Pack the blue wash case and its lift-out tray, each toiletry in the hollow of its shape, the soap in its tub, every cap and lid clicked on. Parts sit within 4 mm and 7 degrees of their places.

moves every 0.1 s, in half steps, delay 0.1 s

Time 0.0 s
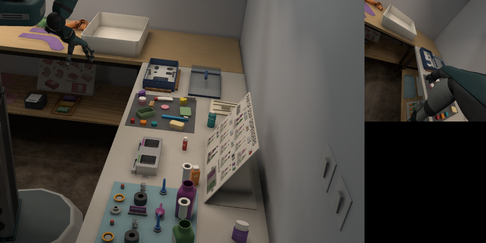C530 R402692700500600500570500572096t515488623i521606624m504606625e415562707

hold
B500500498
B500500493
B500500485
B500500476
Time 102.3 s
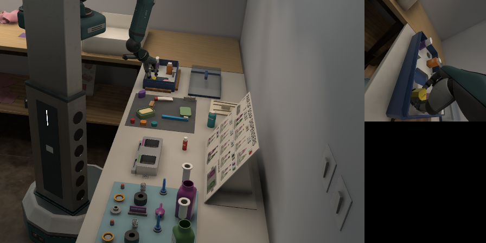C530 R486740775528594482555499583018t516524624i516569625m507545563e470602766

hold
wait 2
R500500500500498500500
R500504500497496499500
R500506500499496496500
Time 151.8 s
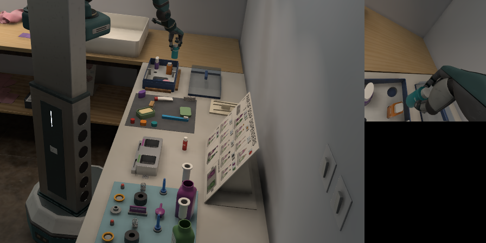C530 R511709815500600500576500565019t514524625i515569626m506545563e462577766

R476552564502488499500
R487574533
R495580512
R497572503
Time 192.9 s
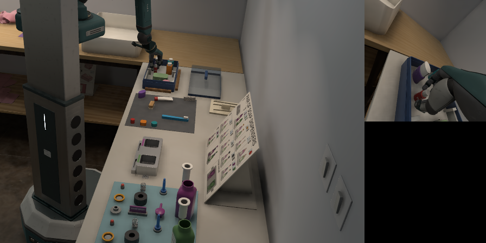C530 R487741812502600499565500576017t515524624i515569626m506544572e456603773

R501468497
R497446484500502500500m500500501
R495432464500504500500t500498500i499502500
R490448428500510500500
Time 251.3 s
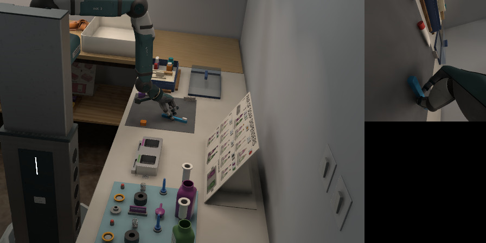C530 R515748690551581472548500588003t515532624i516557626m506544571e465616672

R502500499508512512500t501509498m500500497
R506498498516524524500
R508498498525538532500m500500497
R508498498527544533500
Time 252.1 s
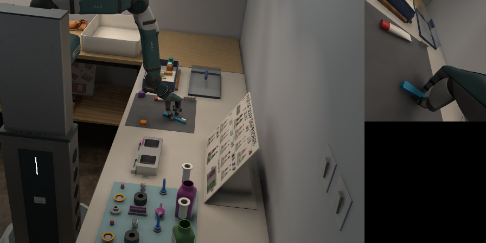C530 R515748689515597481577500564003t514532624i516556626m507544565e466611670

R494498502481468481500t503510497m500501498
R494486502481470481500
R498470501487480485500
R498454501494488494500
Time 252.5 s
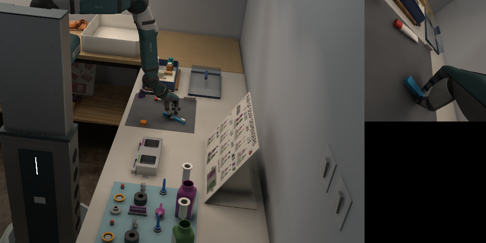C530 R515747689528593475566500575003t516532624i516556626m507545563e466611671

R498448501497496499500
R500462500
R500482500
hold
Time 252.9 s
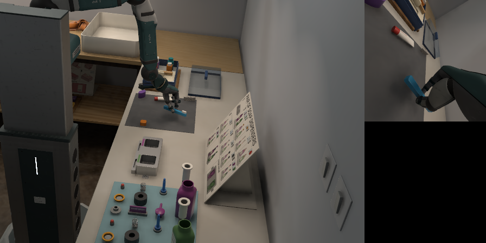C530 R515737689533591474562500578003t516532624i516556626m507545562e465602671

hold
hold
R498486507500498500500t501511497i502490496
R496466522500496500500i502489496
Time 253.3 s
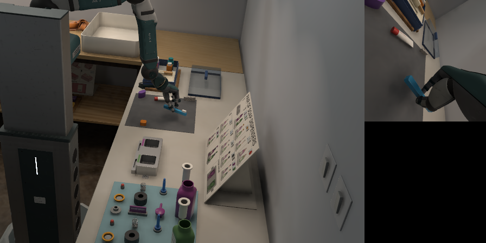C530 R515736690532591474562500578003t516532624i516556626m507545562e465601671

R490438555500490500500t500512497i502488496
R482422589501482502500
R475432617501478502500
R474456627501478502500
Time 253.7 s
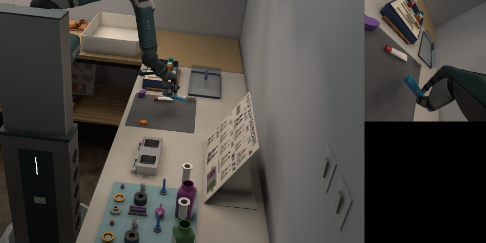C530 R512723704534591477554500584003t516533624i516556626m507545562e459591675

R475480629501478504500
R474494632501478504500
R470498633501478502500
R470498633501480502500
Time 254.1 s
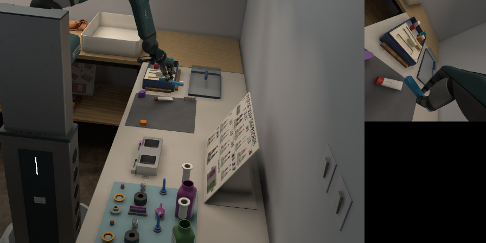C530 R507719731536592483540501592003t516533624i516556626m507545562e451589687

R471498635501482502500
R472500632501482502500
R472500632501484502500
R470500633503484501500
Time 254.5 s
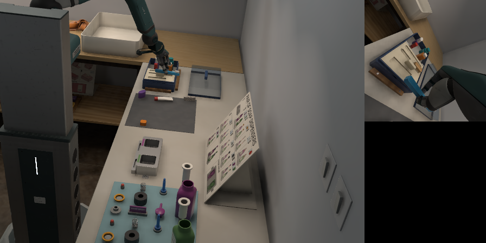C530 R502719759536592488527502596003t516533624i516556626m507545562e444596698

R469500631503486501500
R472504626501486502500
R477520608501488502500
R481540581502492499500
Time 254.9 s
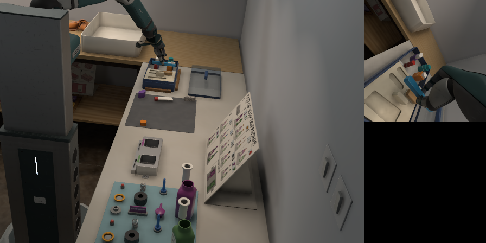C530 R496720786536593492516503599003t516533624i516556626m507545562e438609707

R489554547502496499500
R494558521502498499500
R497546505
R500526500
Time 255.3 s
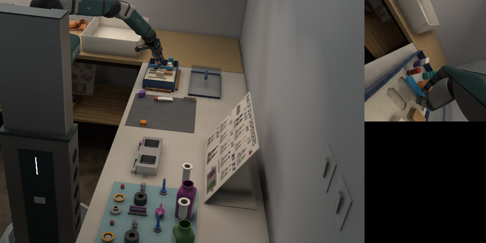C530 R494731795535593493513502599003t516533624i516556626m507545562e434630709

R500510500
hold
hold
hold
hold
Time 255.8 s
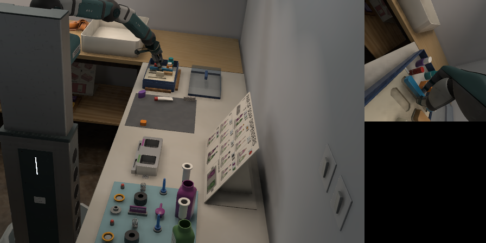C530 R494733795536593494514502599003t516533624i516556626m507545562e434634708

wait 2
R502500499502502499500
R502500499504504501500
R502502499504504501500
R501506502
R500508500
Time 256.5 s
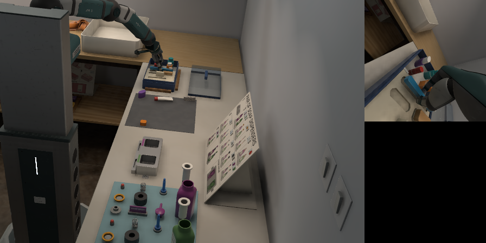C530 R495733795535593495516499599003t516533624i516556626m507545562e434633708

R500508500
R500506500
R500508500
R500506500
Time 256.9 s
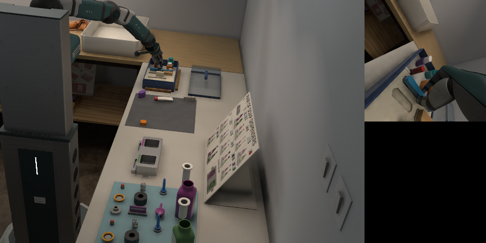C530 R495735795535593495516499599003t516533624i516556626m507545562e434636708

hold
hold
R500502500500500500500
R499500498t500509497i501491497
Rt500503499i500497499
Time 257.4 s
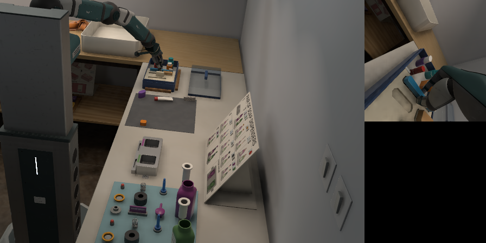C530 R495735795536593496516499599003t515533624i516556626m507545562e434637707

R500500500t500499500i500501500
Rt500497500i500503500
Rt500495500i499505500
Rt500493500i499510499m500499505
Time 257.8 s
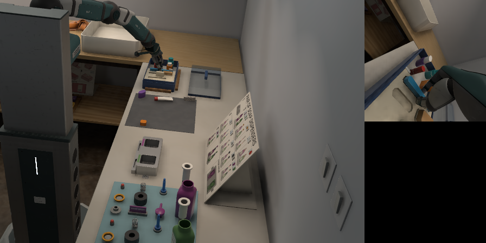C530 R495735795536593495516499599006t515531625i516558626m507545562e434636708

Ri499511499m500499504
Rt500497500i500506500m500499508
Ri500501500m500500504
Ri500498500
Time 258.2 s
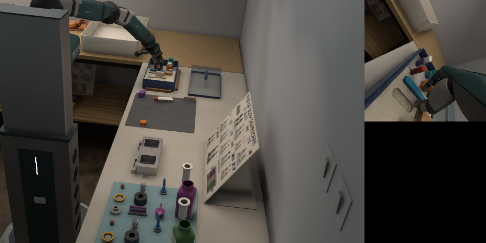C530 R495735795536593495516499599016t515525625i515568625m507544567e434636708

Rt500501500m500500502
hold
Ri500499500m499500502
R500498500m499500502
R500484500m500500502
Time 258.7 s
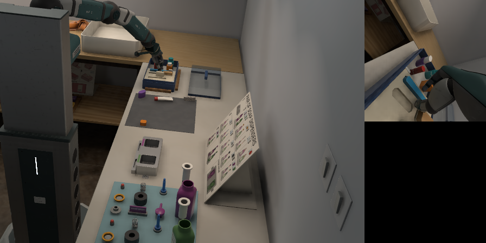C530 R495735795536593495516499599015t515525625i515567625m506543571e434636708

R501468497t500501500m500500502
R509444489t500502500m500500502
R521432473499502496500t500498500i500503500
R541444443500502492500
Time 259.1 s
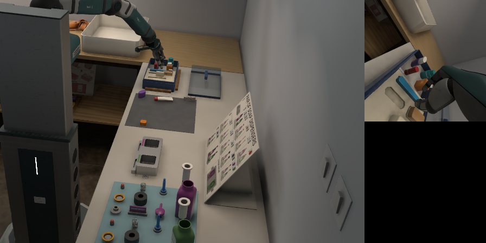C530 R496726794536593496516499599013t515526625i515566625m506543574e435627709

R559472415499504490500i500503500
R571492398496506489500
R576500395496506487500
R578502392495506485500
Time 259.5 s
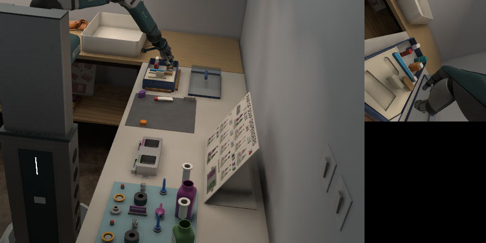C530 R509721776544590493519498598018t515524625i515570625m506543574e442611704

R580508392495506485500
R580530392493508485500
R576552395494508487500
R561568414495506489500
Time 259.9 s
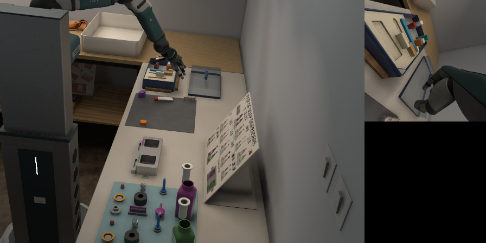C530 R526725753553584488524499597018t515524625i515570625m506543574e451610695

R546574433497504490500
R527562460498502492500
R511544482
R503522495
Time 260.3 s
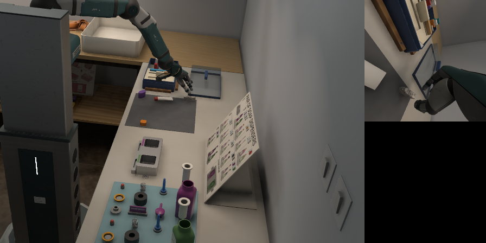C530 R534738741557580484527500596018t515524625i515570625m506543574e456623689

hold
R500502500
hold
R500500500
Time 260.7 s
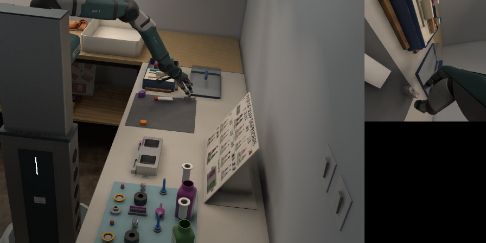C530 R534741741557580484527500596018t515524625i515570625m506543574e456626689

hold
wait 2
R500506500501504504500
R499514503502506508500t500506500i500495500
R498524501
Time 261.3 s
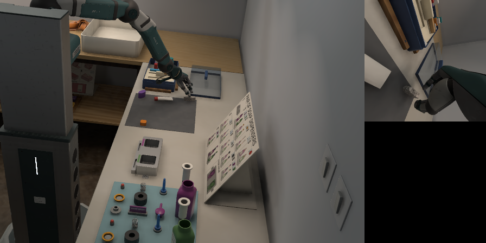C530 R534741741556581484528500596018t515524625i515570625m506543574e456627689

R498530501t500506500i500495500
R500522500t500505500i500495500
R500508500t500504500i500495500
Rt500505500i500495500
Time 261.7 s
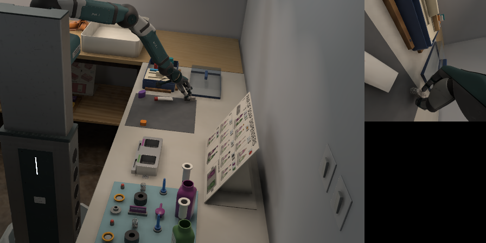C530 R534746741554582483529500596009t515530625i516564626m506543574e455632688

Rt500505500i500494500
Rt500502499i500498499
Rt501505498i501494498m500500499
Rt501509497i502491497m500500497
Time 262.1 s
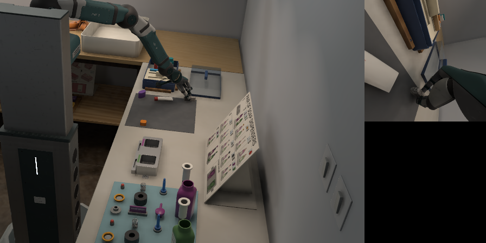C530 R534746741554582483529500596004t515533625i515561626m506543574e455632688

hold
R500500500i501491497m500500497
Rt500509497m500500497
R500500500501502502500m500500497
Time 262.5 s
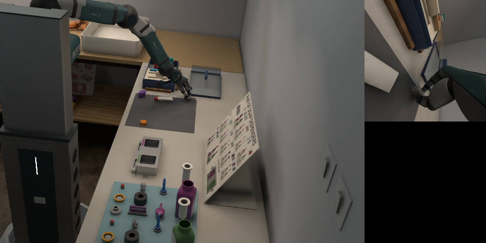C530 R534746741554582483529500596002t515534624i516559625m506543571e455633688

R501500502502506506500m500500497
R503500501506512513500
R506500500512526526500m500500497
R508498500516538537500
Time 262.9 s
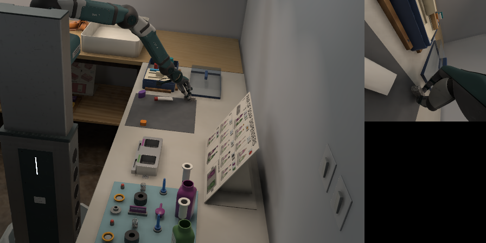C530 R534746741549585483533500594002t515534624i516559625m506544568e455633688

R508498498521546540500
R506498498521546535500m500500497
R504498499515532522500
R502500499507514508500
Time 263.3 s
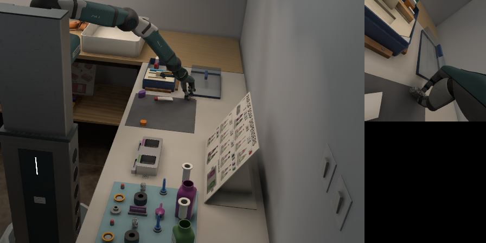C530 R535746741519597485561500579002t514535624i516559625m506544565e456636686

R498502501496492493500t502508498m500501499
R496500501488474481500
R494496502484466476500
R494486502485468478500
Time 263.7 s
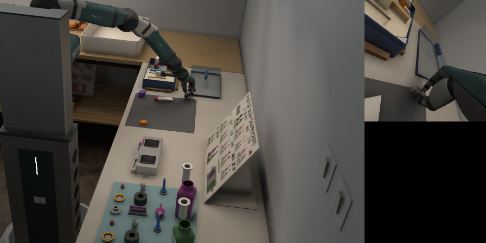C530 R534746741522596485558499581002t515534624i516559625m506545563e456635686

R496464501490480486500
R498446501496492495500
R500450500
R500468500
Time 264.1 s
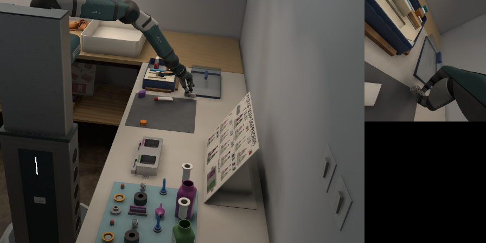C530 R534739741536592482545500589003t516534624i516559625m506545563e456626688

R500484500
hold
hold
hold
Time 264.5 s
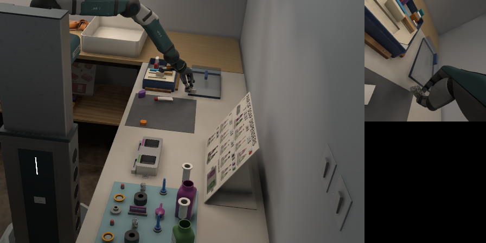C530 R534735741535592482545500589003t516534624i516559625m506545563e457621688

R495486506t501511497i502490497
R484466515500496500500
R456438541501492502500
R432422565501488504500i501489496
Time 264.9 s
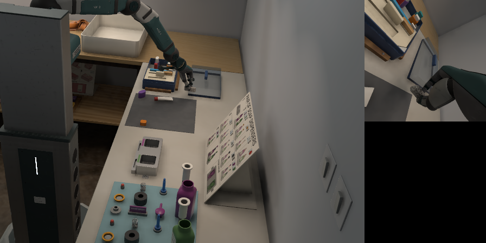C530 R533732743536592483544500590002t516535624i516559625m506545563e456617689

R414432581499484504500
R406456588500484506500
R403480593500484506500
R402494595502482506500
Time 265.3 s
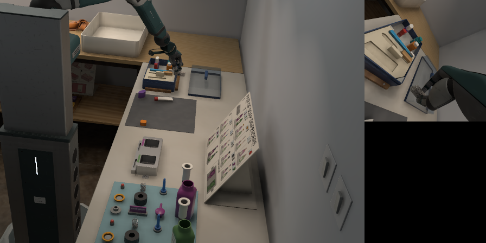C530 R516718758535593487535500594002t516535624i516559625m506545563e448603696

R403500593501482504500
R404504588499484504500
R417518578499486504500
R434534562501490504500
